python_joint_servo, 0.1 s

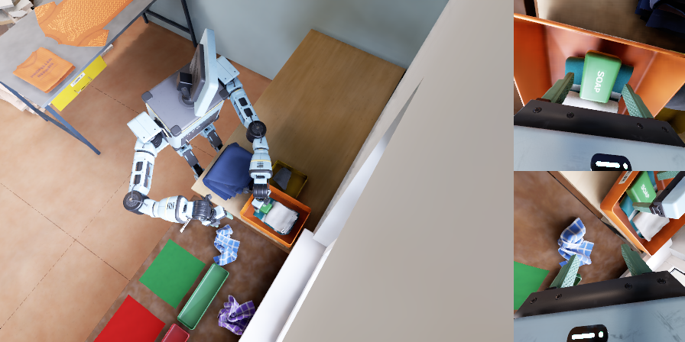R joints 107 52 -77 96 87 -76 66, 578 -251 204, 26 26 -93, 33 88 34, 77. L joints 102 -9 -86 35 77 -84 58, 616 -24 72, 3 1 -100, -23 97 0, 88. Torso joints 439. Base. Camera 1000 -356 1725, -30 25 -92, 68 73 -3
right.servo_j([1.863, 0.899, -1.351, 1.675, 1.523, -1.333, 1.150])
right.gripper.move(0.077)
left.servo_j([1.778, -0.165, -1.494, 0.615, 1.340, -1.462, 1.017])
left.gripper.move(0.088)
torso.move(0.439)
base.move(0.000, 0.000, 0.000)

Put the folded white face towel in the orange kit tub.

left.servo_j([1.826, -0.129, -1.461, 0.700, 1.349, -1.529, 1.057])
